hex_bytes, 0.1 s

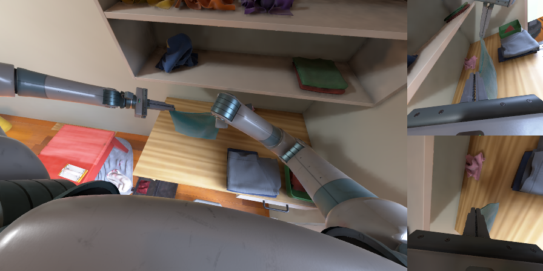R 83 513 440, 7 81 59, -6 59 -81, 2. L -164 515 485, 86 46 23, 6 36 -93, 3. Base. Head 10 58. Camera 1642, 0 85 53, 100 0 0

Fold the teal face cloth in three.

80180E7F37CA81F80DFD580380A7DF7C9889798FD0800800800800800
